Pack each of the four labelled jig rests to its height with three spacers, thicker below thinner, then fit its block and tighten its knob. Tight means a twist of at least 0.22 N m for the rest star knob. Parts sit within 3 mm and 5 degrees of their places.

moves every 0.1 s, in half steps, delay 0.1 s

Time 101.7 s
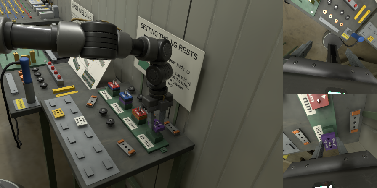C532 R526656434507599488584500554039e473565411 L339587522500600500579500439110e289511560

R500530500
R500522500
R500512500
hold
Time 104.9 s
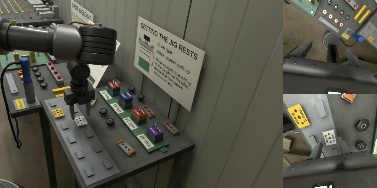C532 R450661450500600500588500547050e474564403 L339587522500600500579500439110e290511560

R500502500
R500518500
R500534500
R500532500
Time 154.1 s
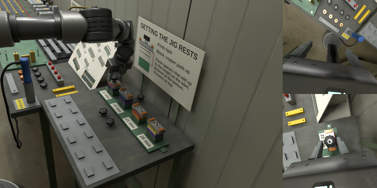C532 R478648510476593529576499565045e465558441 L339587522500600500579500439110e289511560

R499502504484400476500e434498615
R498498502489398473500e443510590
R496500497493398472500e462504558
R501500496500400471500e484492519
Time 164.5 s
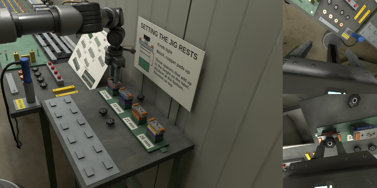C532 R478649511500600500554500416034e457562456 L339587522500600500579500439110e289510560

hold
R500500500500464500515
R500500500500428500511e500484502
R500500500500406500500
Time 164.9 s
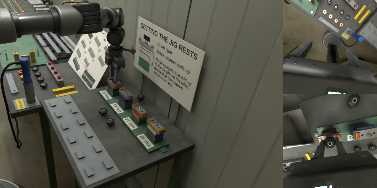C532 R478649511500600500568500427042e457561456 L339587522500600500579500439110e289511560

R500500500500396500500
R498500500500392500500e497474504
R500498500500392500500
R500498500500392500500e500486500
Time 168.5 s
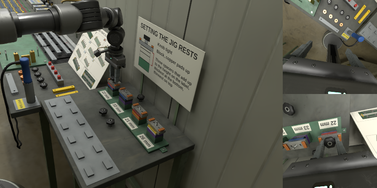C532 R478649511500600500460500592035e456561457 L339587522500600500579500439110e289511559

R498500500500608500500e500502500
R498500500500608500500e500498500
R498500500500610500500e500498500
R498500500500610500500e504498501
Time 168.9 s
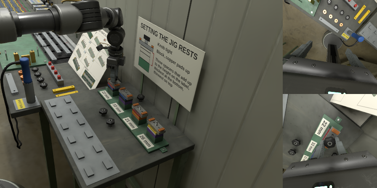C532 R478649511500600500541500591035e456561457 L339587522500600500579500439110e289510560

R498500500500608500500e504498499
R498500500500608500500e502502498
R498500500500610500500e500504498
R500500500500610500500e500500500
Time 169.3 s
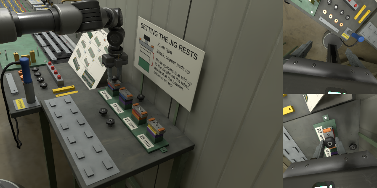C532 R478649510500600500595500532035e457561456 L339587522500600500579500439110e289511559

R500500500500608500500e500500500
R500500500500610500500e498496500
R500500500500608500500
R500500500500598500500e502500500
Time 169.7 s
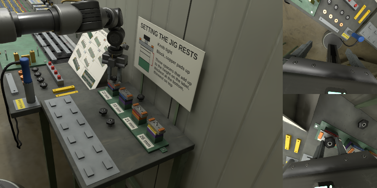C532 R478649510500600500582500443035e457561456 L339587522500600500579500439110e289510560

R500500500500576500514
R500500500500514500510
R500500500500450500500
R500498500500412500500
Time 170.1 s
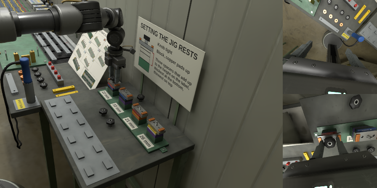C532 R478649511500600500569500427045e456561456 L339587522500600500579500439110e289510560

R500498500500396500500e497472504
R498500500500390500500
R498498500500392500500
R500498500500392500500e502496498
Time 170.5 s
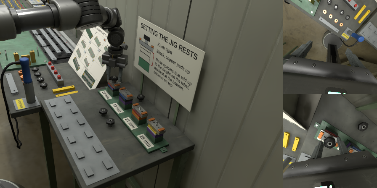C532 R477649511500600500600500497045e456555457 L339587522500600500579500439110e289510560

R500500500500392500500
R502502498500392500500e502500498
R500500500500392500500e502500498
R500500500500392500500e502502498
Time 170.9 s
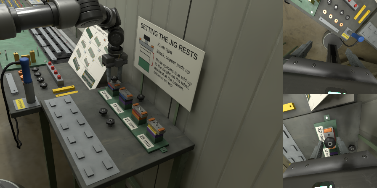C532 R478649511500600500570500571045e456555457 L339587522500600500579500439110e289511560

R500498500500390500500e502502498
R500498500500392500500e502500498
R500500500500392498500e500498500
R500500500500390500500e500500502
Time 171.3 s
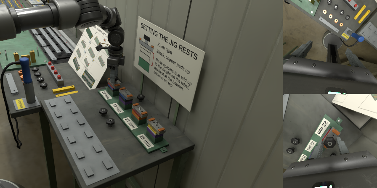C532 R478649511500600500494500600045e456556457 L339587522500600500579500439110e289510560

R500502498500390500500e498502502
R500502500500392500500e502502498
R500498500500392500500
R500498500500392500500e502500498
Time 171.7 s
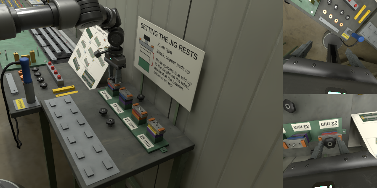C532 R478649511500600500423500563045e455555458 L339587522500600500579500439110e289510560

R498498500502390500500e503506495
R500500500500392500500e502504498
R500500500500392500500
R500500500500390500500e500494500
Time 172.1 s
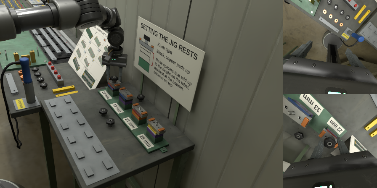C532 R478649511500600500403500475045e455555457 L339587522500600500579500439110e289510560

R500500500500392500500e502504498
R500500500500404500500
R500500500500418500500
R500500500500452500500
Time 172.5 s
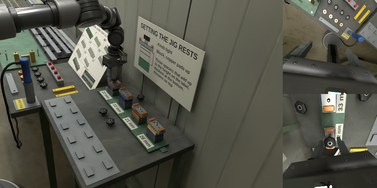C532 R478649511500600500439500420045e455554458 L339587522500600500579500439110e289510560

hold
hold
hold
R500500500500536500478
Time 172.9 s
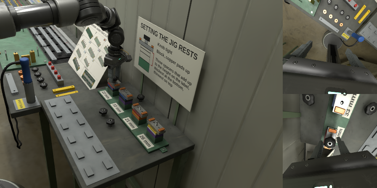C532 R478649511500600500451500413045e455554458 L339587522500600500579500439110e289510560

R500500500500570500500
R500500500500586500500
R500500500500592500500
R500500500500594500500
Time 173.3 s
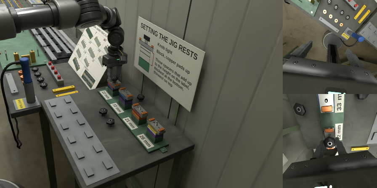C532 R478649511500600500414500449035e456557457 L339587522500600500579500439110e289510560

R500500500500596500500
R500500500500596500500
R500500500500596500500e504510501
R498500500500596500500e502504498
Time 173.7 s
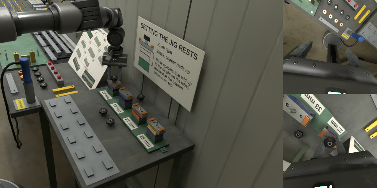C532 R478649511500600500402500520035e456561457 L339587522500600500579500439110e289510560

R498500500500596500500e500504498
R498500500500596500500e502496500
R498500500500594500500
R498500500500594500500e502500500
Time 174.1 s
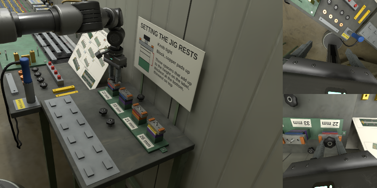C532 R478649511500600500440500580035e456561457 L339587522500600500579500439110e290510560

R498500500500596500500e502496498
R498500500500596500500
R498500500500596500500e502500500
R498500500500596500500
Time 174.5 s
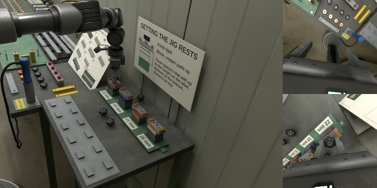C532 R478649511500600500510500600035e457561456 L339587522500600500579500439110e289510559

R498500500500594500500e500502500
R498500500500588500500e498494500
R498500500500580500500
R498500500500570500500e502500500
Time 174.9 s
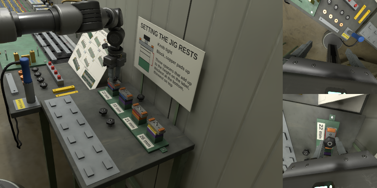C532 R478649511500600500575500566035e457561456 L339587522500600500579500439110e289510560

R498500500500560500500
R498500500500556500500
R500500500500554500500e500494502
R500500500500554500500
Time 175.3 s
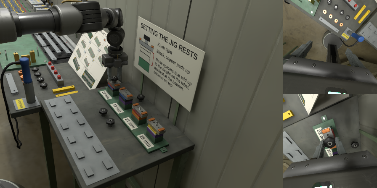C532 R478649511500600500595500532035e456561457 L339587522500600500579500439110e289510560

R500500500500556500500
R500500500500556500500e502500500
R500500500500556500500
R500500500500556500500e502500500
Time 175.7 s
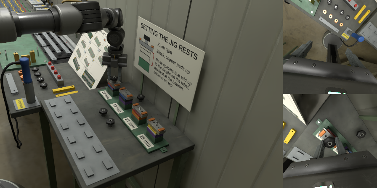C532 R478649511500600500599500485035e456561457 L339587522500600500579500439110e289510560

R500500500500554500500
R500500500500554500500e500500500
R500500500500556500500
R500500500500496500500
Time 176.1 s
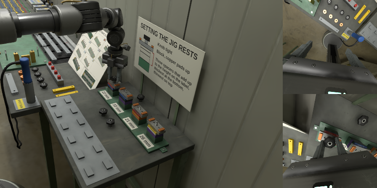C532 R478649511500600500588500452035e456561457 L339587522500600500579500439110e289510560

hold
hold
hold
hold
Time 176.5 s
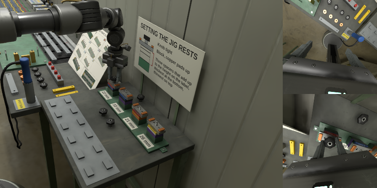C532 R478649511500600500590500457034e456561457 L339587522500600500579500439110e289510560

R500500500500512500500
R500500500500526500500e502498500
R500500500500524500500
hold
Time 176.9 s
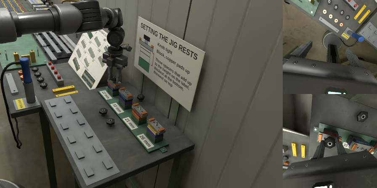C532 R478649511500600500585500448034e456561457 L339587522500600500579500439110e289511559

hold
hold
R500500500500506500514
R500500500500506500511
hold
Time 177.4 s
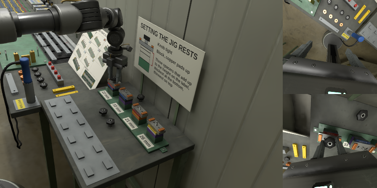C532 R478649511500600500585500447045e456561457 L339587522500600500579500439110e289511559

hold
hold
hold
R498488500
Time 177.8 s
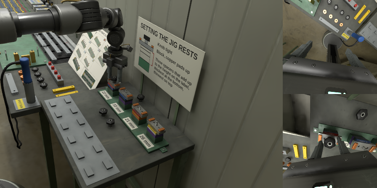C532 R478649511500600500584500445045e456561457 L339587522500600500579500439110e289511559

R498468500
R504448499502500498500e504456489
R509432496505502497500e508442479
R527448487509508494500e521456459
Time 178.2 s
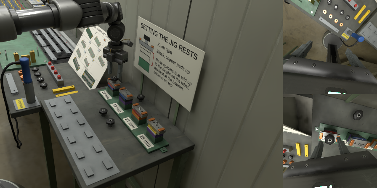C532 R479639510501600502583500445045e458553454 L339587522500600500579500439110e289511559

R556492477517514487500
R576534469522516484500
R584556466524518480500
R584564468527520479500
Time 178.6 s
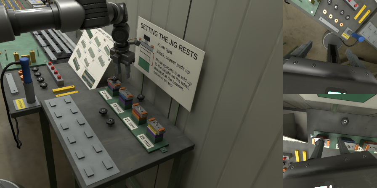C532 R494643504514598515576499435045e466556438 L339587522500600500579500439110e289511559

R581566474525520479500
R565560481520516480500
R545550491513510486500
R523534499
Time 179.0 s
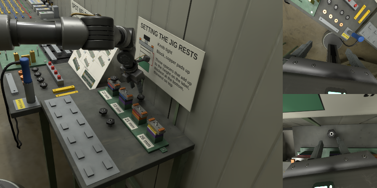C532 R508656500529592527568500426045e470566428 L339587522500600500579500439110e289511559

R510516502
hold
R498498500500500498500
hold
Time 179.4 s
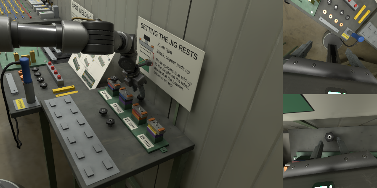C532 R509658500530591527568499426045e470568429 L339587522500600500579500439110e289511559

hold
R507524507
R514544513502502500500
R514542513
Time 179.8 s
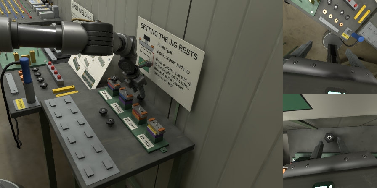C532 R511664502530591527567500426045e469572431 L339587522500600500579500439110e289511559

R509526508
R504512503
hold
hold
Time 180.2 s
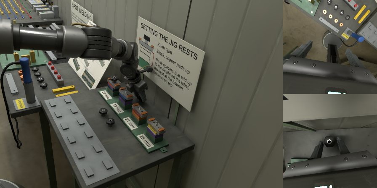C532 R512667502530591528567500426045e468574433 L339587522500600500579500439110e289511559

R500498500500500500478
hold
hold
hold
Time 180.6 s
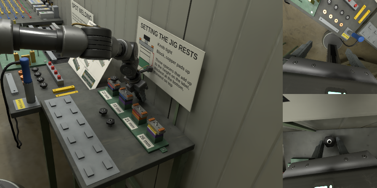C532 R512666503530591528567500426035e468574433 L339587522500600500579500439110e289511559

hold
hold
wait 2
R493480494
R484456487
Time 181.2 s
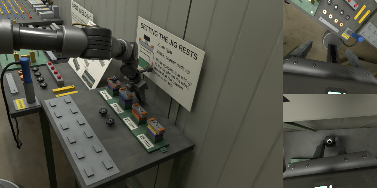C532 R511665502530591527567500426035e468573432 L339587522500600500579500439110e289511559

R476428479
R471412474500494500500e519436449
R470418478500462500500
R471434484498426502500
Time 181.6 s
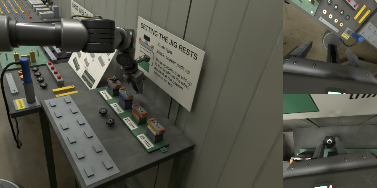C532 R505646497525591533580500440035e472561420 L338587522500600500579500439110e289511559

R471448484498404502500
R470454478500392502500e503462456
R466466467500388502500
R462480457500390500500
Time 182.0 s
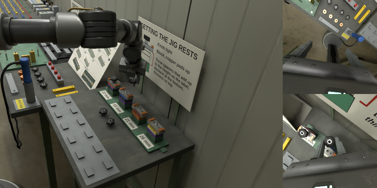C532 R499638492498592540600500506035e473554411 L339587522500600500579500439110e289511559

R467498461502412500500
R478514467500436500500
R489512482500466500500
R497504495500488502500
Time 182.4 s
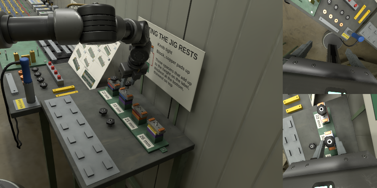C532 R494640485479591535585500553035e472553412 L339587522500600500579500439110e289511559

hold
hold
R498504500
R498510500
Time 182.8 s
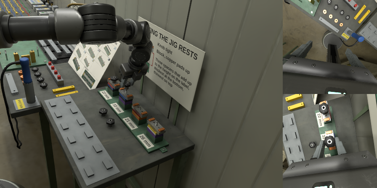C532 R493640485478591535585500553035e472553413 L338587522500600500579500439110e289511559

R500512500
R500514500
R500514500
R500510500
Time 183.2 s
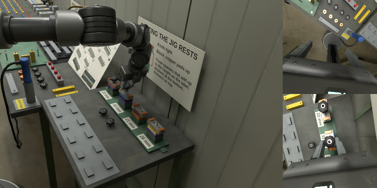C532 R494643485478591535585500553035e472555413 L339587522500600500579500439110e289511559

R498508500
R498508500
hold
hold
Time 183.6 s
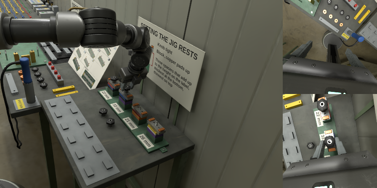C532 R494644485478591535585500553035e473555413 L339587522500600500579500439110e289511559

R498502500500500500514
R498502500500500500510
hold
hold
R500500500498494498500
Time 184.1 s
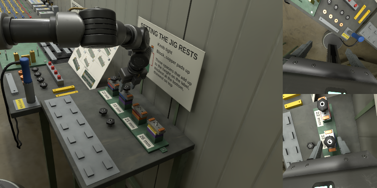C532 R493645485478591535585500553045e473556413 L339587522500600500579500439110e289511559

R500504500491460492500e493500554
R502506500483422484500e480502608
R499504504482404478500e472500617
R497502504485402474500e471500594
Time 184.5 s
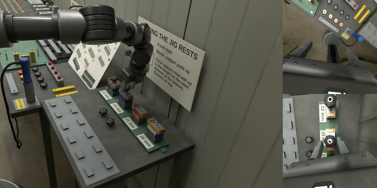C532 R494646485476596515550499587045e469556431 L339587522500600500579500439110e289511559

R498500502491402474500e477496563
R498498498495404473500
R499498496500404471500e502480490
R500498498505402475500e510488471
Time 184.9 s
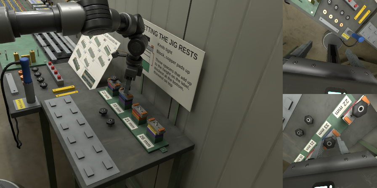C532 R493646485490600499487499599045e466553437 L339587522500600500579500439110e289511559

R502500500505402485500
R500500502503402495500e504500489
R500500502500404498500
R500500500500404500500e500502500
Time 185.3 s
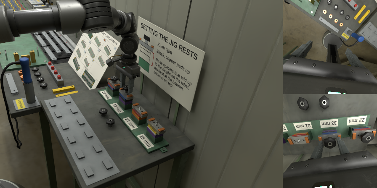C532 R494646485500600500423500564045e467552434 L339587522500600500579500439110e289511559

R500498500500402500500e500502502
R500500498500402500500
R500500500500402500500e500500500
R498500502500404500500
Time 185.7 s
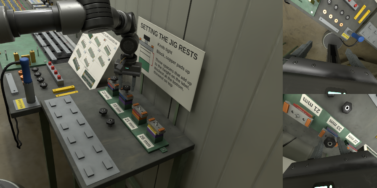C532 R494646485500600500400500495045e467552434 L339587522500600500579500439110e289511559

R500500500500404500500e500502502
R500498500500402500500
R500498498500402500500
R500498500500410500500
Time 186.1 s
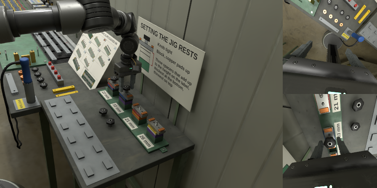C532 R494646485500600500430500429045e467550435 L339587522500600500579500439110e289511559

R498500500500444500500
hold
hold
hold
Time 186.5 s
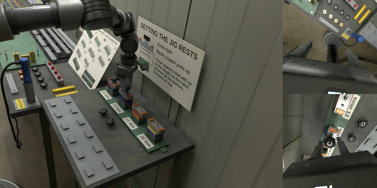C532 R493646485500600500458500409045e466549435 L339587522500600500579500439110e289511559

R500500500500536500478
R500500500500572500500
R500500500500590500500
R500500500500600500500
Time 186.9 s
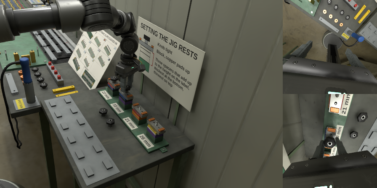C532 R494646485500600500429500430035e467551434 L339587522500600500579500439110e289511559

R500500500500604500500
R500500500500604500500
R498500500500604500500
R498500500500604500500
